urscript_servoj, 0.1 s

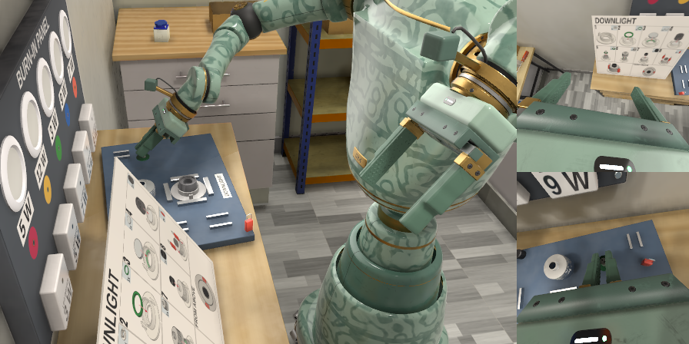R joints 69 44 -84 102 44 -74 -86, 600 -210 79, 71 -2 -70, -1 -100 1, 11. L joints 6 78 48 128 126 -126 -124, 389 454 402, 67 7 -74, -17 -95 -25, 110. Torso joints 335. Base. Camera 658 810 722, -26 -77 -58, -95 30 3
servoj([1.2046, 0.7595, -1.4680, 1.7758, 0.7671, -1.2887, -1.4931]) # right
rq_move(230) # right
servoj([0.1116, 1.3528, 0.8303, 2.2385, 2.1998, -2.1991, -2.1675]) # left
rq_move(0) # left
set_torso([0.335])
set_base([0.000, 0.000, 0.0000])

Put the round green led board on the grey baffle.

servoj([1.2182, 0.7974, -1.4955, 1.8423, 0.7619, -1.1662, -1.6436]) # right
rq_move(236) # right
set_base([0.000, 0.000, -0.0001])
